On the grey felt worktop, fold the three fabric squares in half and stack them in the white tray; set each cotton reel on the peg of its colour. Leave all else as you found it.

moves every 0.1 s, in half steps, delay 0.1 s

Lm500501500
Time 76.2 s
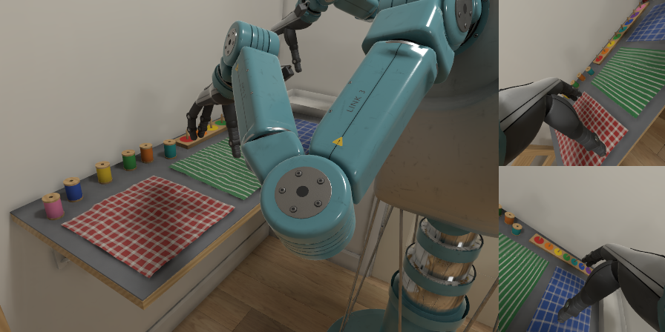C528 R526551498500600500431500573096t515488623i521606624m504606625e602520521 L489572414500600500569500427096t515512623i521394624m504394625e521554332

R499506498t500506501i500494501m500494500 L499504506t500494501i500506501m500506500
R495516496500498500500t500511501i500489501m500488500 L497508512500498500500t500489501i500511501m500512500
R491526494500496500500t500511501i500488501m500488500 L494512519500496500500t500489501i500512501m500512500
R487534492500496500500t500512500i500488500m500488500 L495518526500496500500t500487500i500512500m500512500
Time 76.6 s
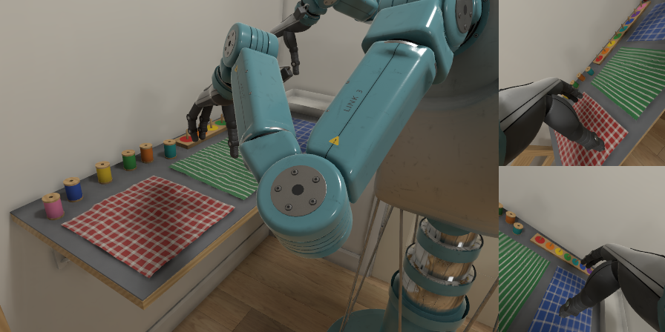C528 R525554498500600500431500572087t515496624i521597626m504598625e602521521 L489573416500600500570500428087t515504624i521403626m504402625e520554333

R486540491500496500500t500506500i500498500m500498500 L494522532500496500500t500497500i500501500m500501500
R484546489500494500500t500511501i500494501m500496500 L492524536500494500500t500488501i500507501m500504500
R482552489500494500500t500503500i500498500 L490526540500494500500t500497500i500502500m500503500
R481556487500494500500t500504500m500495500 L489528543501494502500t500496500m500505500
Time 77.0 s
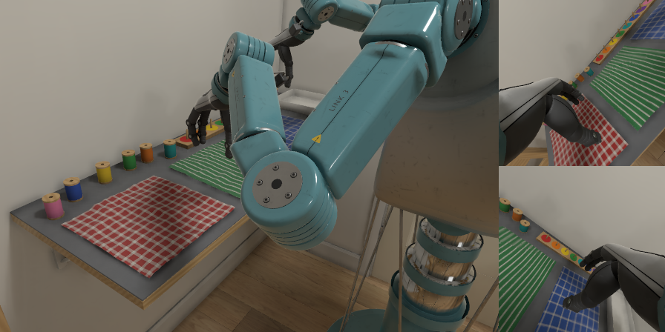C528 R522563495500600500428500569069t515506625i521590626m504592625e601526519 L487578423500600499572499431070t515494625i521410626m504408625e516556338

R479558488500494500500i500499499m500495500 L490530544501494502500t500499499i500501499m500505500
R479558488500492500500m500499500e495522486 L492530546500494500500t500498500m500501500
R481560487500492503500t501516499i500490500m500495500e495522486 L490530547502492499500t501482499i500511500m500506500
R481558487500494503500t500499500i500498500m500499500 L489530546502492499500t499500500i500502500m500501500
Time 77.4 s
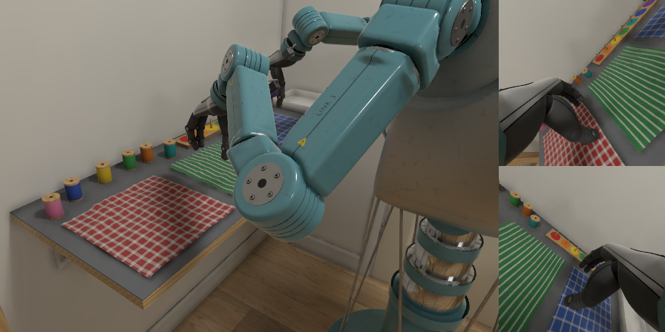C528 R517577492500600500424500565061t515511625i521586625m504587625e599532515 L484585434500600500576500435060t516489625i521414625m504414625e514563351

R481556487500494500500t500497500 L489530543500494500500t500503500
R482550489500494500500t499492500 L490528540501494502500
R484548489500494500500 L492524536501494502500
R486542491 L494522532
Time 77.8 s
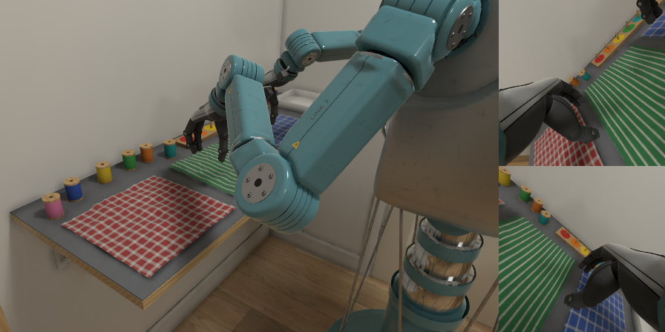C528 R514587490500600500421500562062t515509625i521585625m504586625e597537511 L482591442500600500579500438061t515491625i521415625m504415625e515566358

R488534491500496500500 L495518526500496500500
R491526494 L495514521
R495518496 L498508514
R498508497498498501500 L499504506
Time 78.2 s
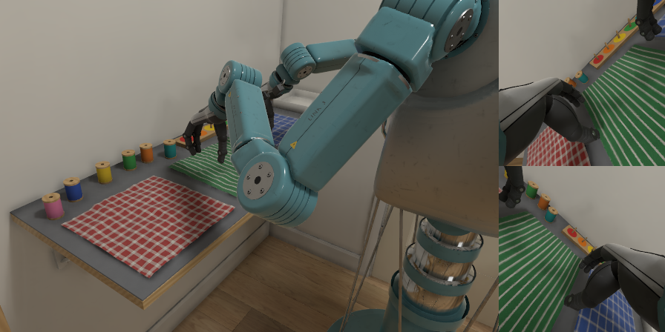C528 R511594488501600500420500560062t515508624i521585625m504586625e596540508 L481595448500600500580500440062t515492625i521415625m504415625e515569365

hold
hold
R500502500 L500502500
R500514500 L499514498
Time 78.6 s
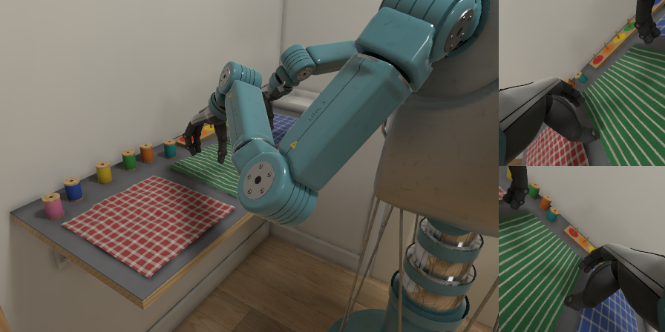C528 R511595488500600499419500559062t515508624i521585625m504586625e596541508 L481595448500600500580500440062t515492625i521415625m504415625e515569365

R502528499 L500528497
R503538498e501512494 L503538498
R503542498 L503544498
R502540499 L502540499
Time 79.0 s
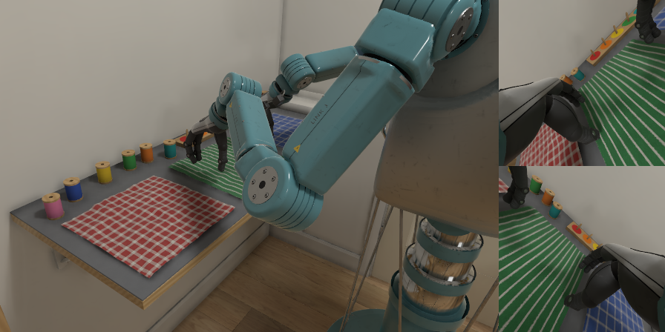C528 R511601488500600500419500559062t515508624i521585625m504586625e597543507 L482601448500600500580500440062t515492625i521415625m504415625e517570364

R500534500 L502534499
R500526500 L500524500
R500516500 L500516500
R500510500 L500512500
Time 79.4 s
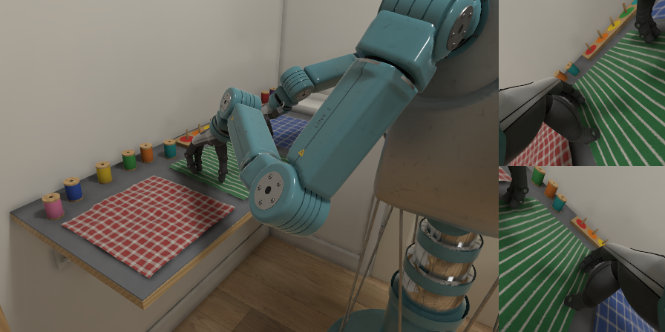C528 R511608488500600499420500559062t515508624i521585625m504586625e597546504 L482608447500600500580500440062t515492625i521415625m504415625e520572363

R500508500 L500508500
L500504500
hold
R500502500
hold
Rt500503500i500497500m500497500 Lt500498500i500503500m500503500
R500504500t500505500i500495500m500495500 L500502500t500496500i500505500m500505500
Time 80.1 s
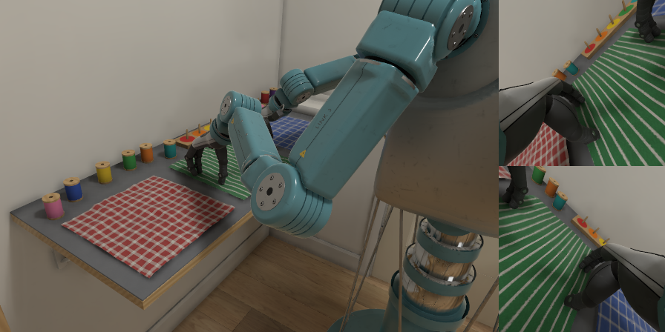C528 R511609488500600500420500559062t515508624i521585625m504586625e597547504 L482609447500600500580500440062t515492625i521415625m504415625e520572363

R500504500500500500500t500505500i500495500 L500504500i500505500
Rt500505500i500495500m500495500 Lt500496500i500505500m500505500
R502504499i500495500m500495500 Lt500496500i500505500m500505500
Ri500495500m500495500 Li500505500m500505500
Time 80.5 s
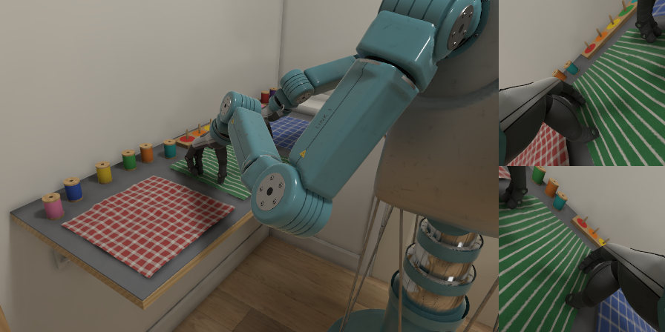C528 R511609488500600500419500559055t515511624i521580625m504583625e597547504 L482609447500600500580500440056t515489625i521420625m504417625e520572363

Rt500504500i500495500m500495500 Lt500496500i500505500m500505500
Rt500505500i500495500m500495500 Lt500496500i500505500m500505500
Ri500495500m500495500 Lt500496500i500505500m500505500
Ri500495500m500495500 Lt500495500i500505500m500505500
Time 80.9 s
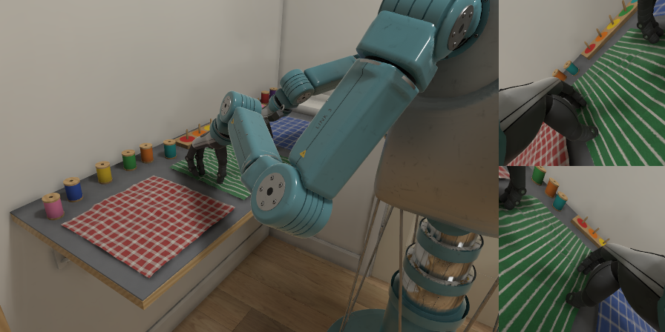C528 R511609488500600500419500559049t515513625i521574625m504580625e597547504 L482609447500600500580500440049t515487625i521426625m504420625e520572363

Rt500505500i500495500m500495500 Lt500495500i500505500m500505500
Rt500505500i500495500m500495500 Lt500495500i500505500m500505500
Rt500505500i500495500m500495500 Lt500494500i500505500m500505500
Rt500506500i500495500m500495500 Li500505500m500506500
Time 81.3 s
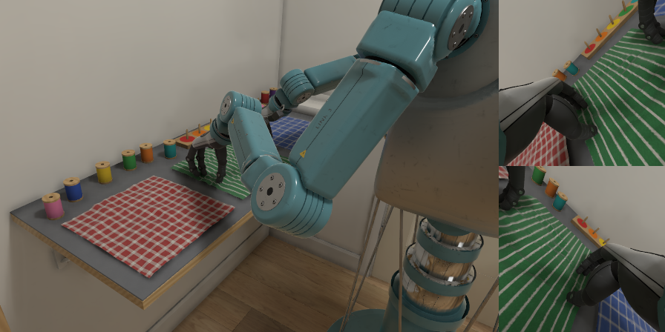C528 R511609488500600500419500559042t515515625i521568625m504577625e597547504 L482609447500600500580500440041t515484625i521433625m504423626e520572363

Ri500495500m500495500 Lt500494500i500505500
Rt500507500i500495500m500494500 Lt500493500i500505500m500506500
Ri500495500 Lt500493500i500505500m500506500
Rt501508500i500495500m500494500 Lt500492499i500505500m500506499
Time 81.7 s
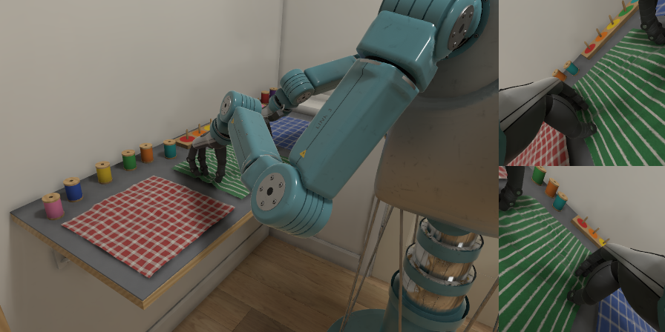C528 R511609488500600500419500559035t515518625i521562625m504573626e597547504 L482609447500600500580500440034t515481625i521438626m504427626e520572363

Rt501508500i500494500m500494500 Lt500496499i500506500m500506499
Rt501504499i500494500m500494500 Li500506500m500506500
Ri500494500m500494499 Li500506499m500505500
Ri500494500m500493499 Li500507499m500505500
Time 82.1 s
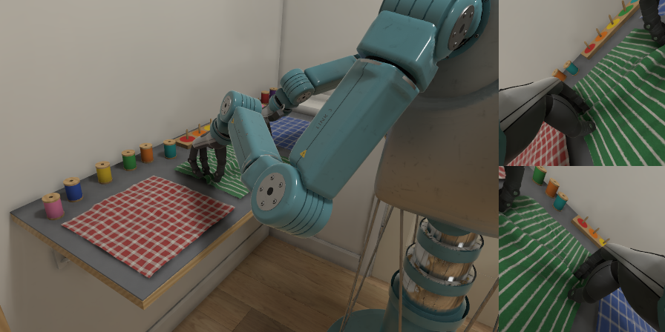C528 R512609488500600500419500559027t515520625i521556626m504568626e597547504 L482609447500600500580500440023t515477625i521443626m504434625e520572363

Ri500494499 Li500507499m500506500
Ri500493498m500495500 Li500503500m500505500
Ri500494498m500495500 Li500500499m500505500
Rm500495500 Lm500506500
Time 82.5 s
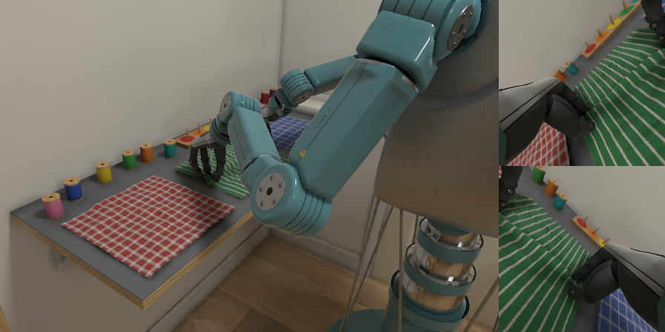C528 R511609488500600500419500559018t515523624i521551626m504561625e597547504 L481609448500600500580500440018t515476624i521447626m504440626e520572363

Rm500495500 Lm500505500
Rm500495500 Lm500506500
Rm500495500 Lt500492499i499504499m500503499
Rt501516497i499494498m500495498 Lt501477494i499513495m500507496
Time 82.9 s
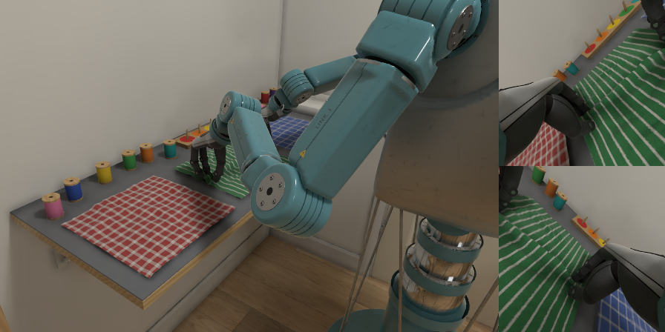C528 R511609488500600500419500559014t515523624i521547624m504557626e597547504 L481609448500600500580500440016t515476624i521447625m504445626e520572363

Rt502529491i498486493m501491495 Lt500496500i500502500m500504499
Rt504538485i497479488m501488493 Lt500497501i500501501m500504501
Rt499497501i500504501m500498501 Lt500505502i500495502m500502502
Ri501504502 Li500496501m500503501
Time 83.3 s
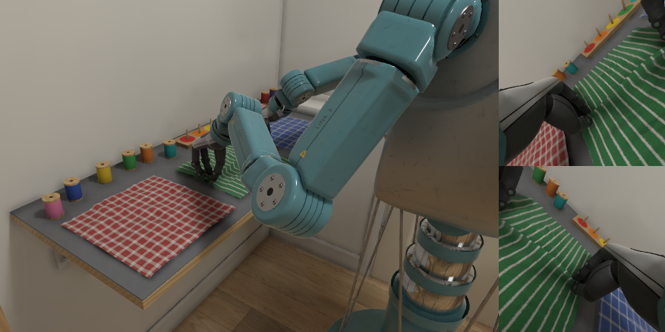C528 R512610488500600500419500559000t516533623i521545624m505549622e597547504 L482609447500600500580500440001t515467623i521451624m504450625e520572363

Rm499502504 Lt501486496i499510496m500505498
Ri500503501m500498501 Lt503471489i498518491m501509495
Rt500502500i500501500m500500501 Lt504463482i497522487m501512492
Rt502517496i499491496m500497498 Lt504463482i497523487m501511493
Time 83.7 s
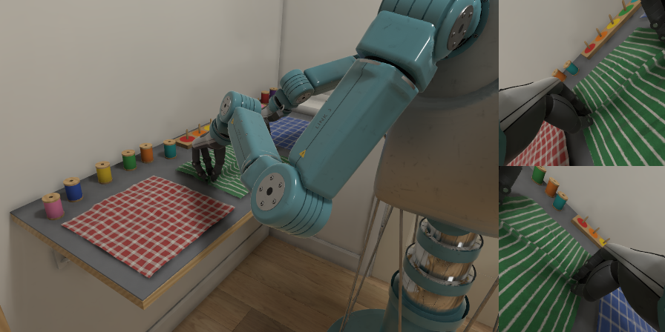C528 R511609488500600500420500559004t515530624i521548625m504549625e597547504 L482609447500600500580500440000t516466624i521452625m505454624e520572363

R500504500t503530489i498482491m501493495
Rt504534484i497479488m501490493
Rt504533484i497478488m501491495 Lm501510494
Ri497478488 Lt504464482m501511494
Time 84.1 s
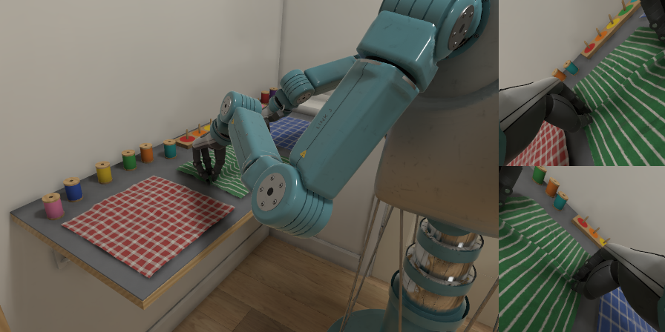C528 R512609488500600500419500559000t515536623i521547624m505547623e597547504 L482609447500600500580500440000t516465624i521451625m505455624e520572363

Rt505533484m502491496 Li496525486
Rt505534484i497477487
Rm502490495
R500500503t505534483 L500500503
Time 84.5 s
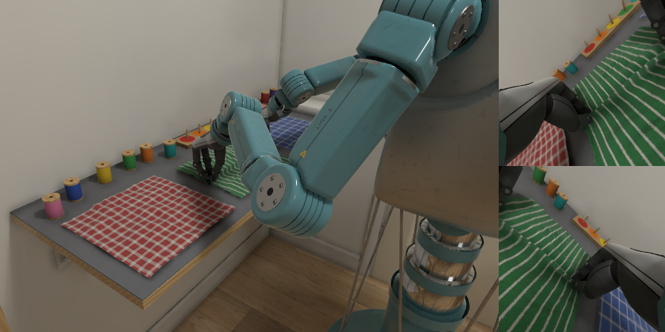C528 R511609488500600500419500559000t515536623i521547624m504546624e597547504 L482609447500600500580500440000t516465624i522452625m504456624e520572363

R500494503t505535483m501489494 L500494503t504463482
R498488501i496476486 L500488503
R500484500 L500482500
R500478500 L499478498
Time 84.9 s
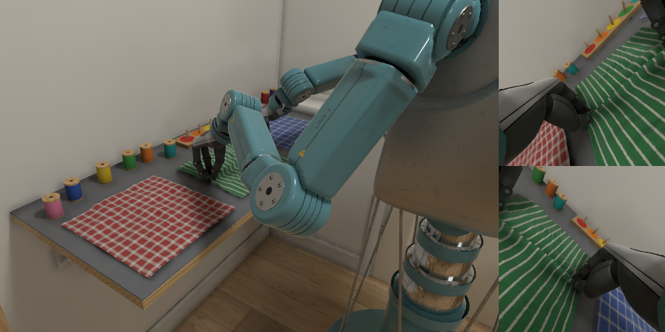C528 R511608488500600500420500559000t515537624i521547625m504546624e597546505 L482608448500600500580500440000t517464624i522451625m504456624e520572363

R500474500t505535482 L499476498
R500470500 L500470500
R500466500e496478511 L500466500
R500462500 L500462500
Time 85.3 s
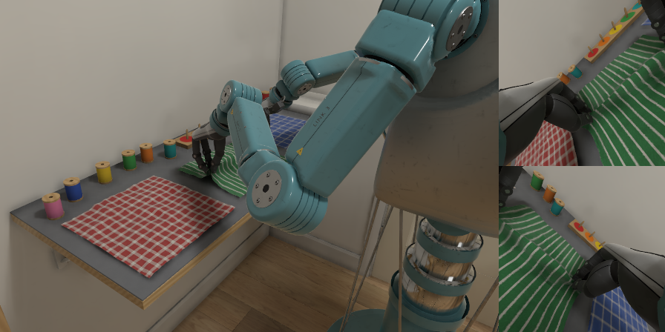C528 R511603488500600500419500559000t515537624i522547625m504546624e597544506 L482603447500600500580500440000t517464624i522451625m504456624e518571363

R500460503 L500458500
R500458500 L500456500
R500454500 L498456501
R499454498 L500456500
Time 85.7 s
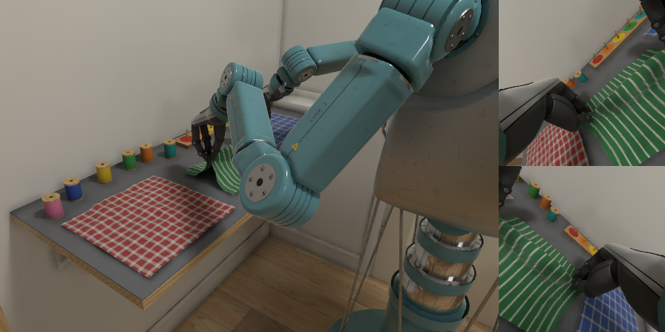C528 R511594488500600500420500559000t515537624i522547625m504546624e596540508 L482594447500600500580500440000t517464624i522451625m504456624e516569365

R500454500 L500454500
R500456500 L500456500
R500458500 L500458500
R500460500e495476506 L500460500
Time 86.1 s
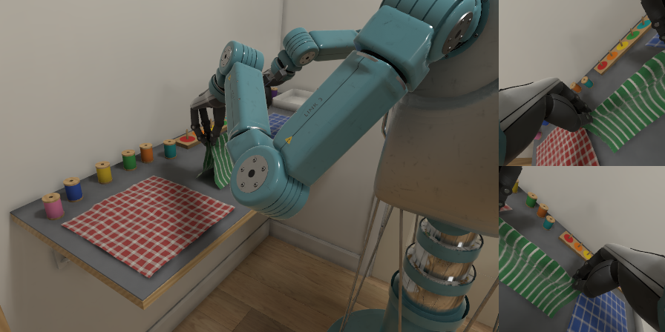C528 R511584488500600500420500559000t515537624i522547625m504546624e596536510 L482584447500600500580500440000t517464624i522451625m504456624e512567367

R500462500e495476506 L500462500
R500466500e495480504 L500466500
R500470500 L500470500
R500474500 L500474500
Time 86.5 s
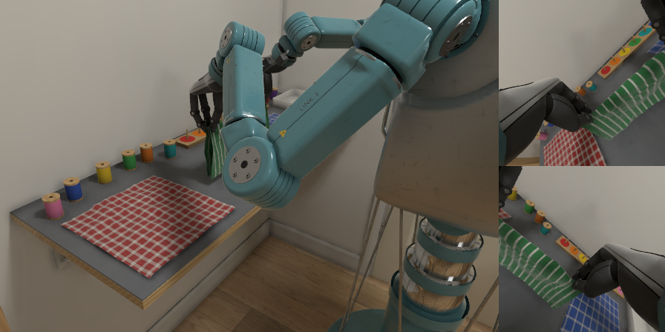C528 R511576488500600500420500559000t515537624i522547625m504546624e595531511 L482576447500600500580500440000t517464624i522451625m504456624e509565370

R500480500 L500480500
R500486500 L498486501
hold
hold
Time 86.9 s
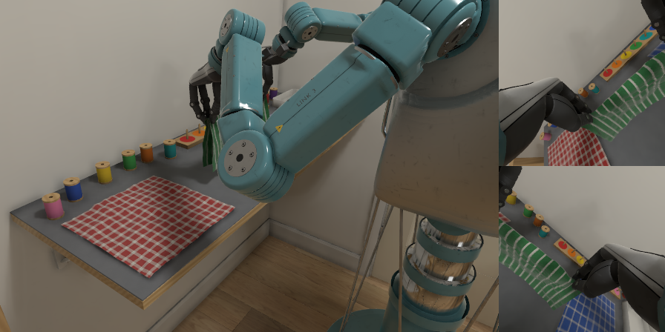C528 R512571488500600500420500559000t515537624i522547625m504546624e594529512 L482571447500600500580500440000t517464624i522451625m504456624e507563372

hold
hold
hold
hold
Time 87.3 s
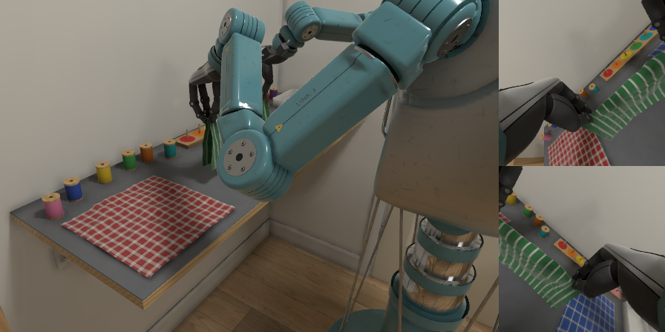C528 R512571488500600500420500559000t515537624i522547625m504546624e594529512 L482571447500600500580500440000t517464624i522451625m504456624e507563372

Re500524490
R499500498e501554477
Re502568466
Re502568459
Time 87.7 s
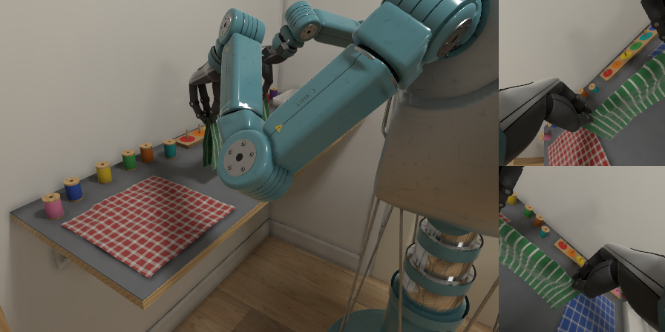C528 R511571487500600499419500559000t515537624i522547625m504546624e595534509 L482571447500600500580500440000t517464624i522451625m504456624e507563372

Re503564453
Re501560447
Re499554441
Re498546440
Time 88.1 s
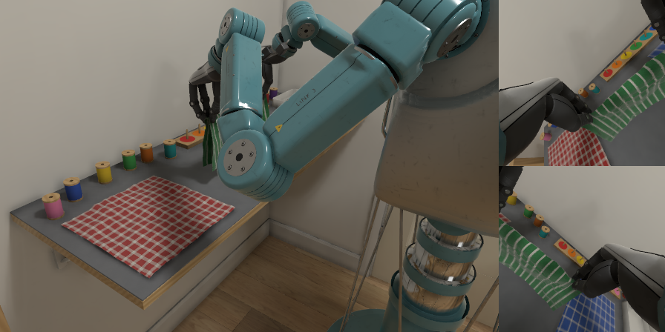C528 R511571488500600499419500559000t515537624i522547625m504546624e595548500 L482571447500600500580500440000t517464624i522451625m504456624e507563373

R501502502e498528460
Re499510486
hold
hold
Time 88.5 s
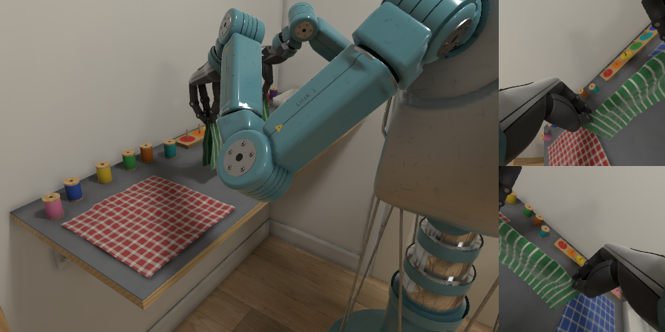C528 R512571488500600500420500559000t515537624i522547625m504546624e595555491 L482571447500600500580500440000t517464624i522451625m504456624e507563373

hold
hold
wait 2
B505497494
B516492480
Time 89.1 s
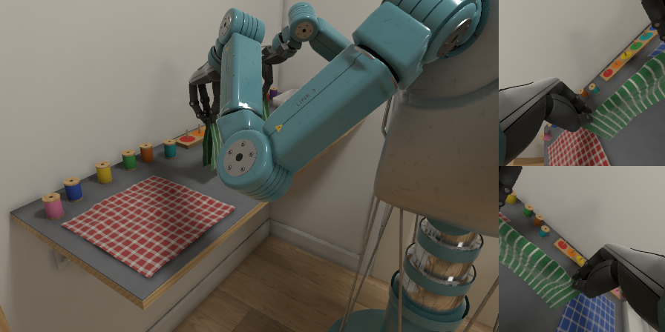C528 R512571489500600500420500560000t515537624i522547625m504546624e595555492 L482571449500600500580500440000t517464624i522451625m504456624e507563374

B528485464
B538479451
B546474442
B550471437
